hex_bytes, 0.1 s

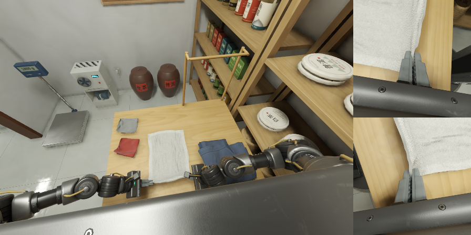R 73 751 147, -38 91 18, -14 -24 96, 3. L -139 754 117, 67 72 16, 15 8 -99, 3. Base. Head -9 54. Camera 1623, 0 81 58, 100 0 0

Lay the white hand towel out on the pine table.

7F98207FF879807820FEC8007E57FD7D87E87DBFFB800800800800800
